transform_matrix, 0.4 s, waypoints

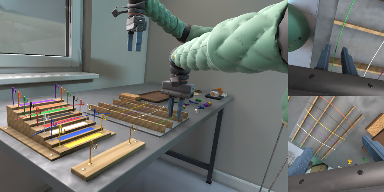R 646 -477 277, 0 0 -100, 0 -100 0, 110. L 525 -283 44, 0 0 -100, 62 -78 0, 24. Camera 894 342 254, -35 -91 -20, -94 34 8
right matrix: 1.000 -0.001 -0.002 0.646 -0.001 -1.000 0.001 -0.477 -0.002 -0.001 -1.000 0.277; gripper: 0.110
left matrix: 0.783 0.623 0.001 0.525 0.623 -0.783 0.000 -0.283 0.001 0.001 -1.000 0.044; gripper: 0.024

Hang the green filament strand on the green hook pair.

right matrix: 1.000 -0.001 -0.001 0.646 -0.001 -1.000 0.000 -0.477 -0.001 0.000 -1.000 0.277
left matrix: 0.788 0.616 -0.001 0.526 0.616 -0.788 0.007 -0.281 0.004 -0.007 -1.000 0.034
